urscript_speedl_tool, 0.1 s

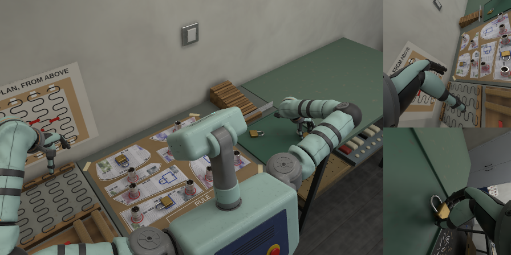R 484 986 1075, 20 94 -28, 82 0 58, 35, tips 13 14 104, 18 62 105, 4 62 105. L -399 659 642, 0 100 0, -13 0 -99, 81, tips 13 10 103, 18 -89 104, 3 -90 105. Base. Camera 1800, -2 65 76, 100 3 0

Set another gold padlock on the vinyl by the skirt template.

speedl(in_tool([0.001, 0.004, -0.023, 0.00, 0.00, 0.00]), a=5) # right
rq_move(190) # right
set_thumb([0.000, 0.000, 0.000]) # right
set_index([-0.008, -0.017, -0.005]) # right
set_middle([-0.002, -0.013, -0.003]) # right
speedl(in_tool([0.000, 0.000, 0.000, 0.00, 0.00, 0.00]), a=5) # left
rq_move(0) # left
set_thumb([0.000, 0.000, 0.000]) # left
set_index([0.000, 0.000, 0.000]) # left
set_middle([0.000, 0.000, 0.000]) # left
set_base([0.000, 0.000, 0.00])
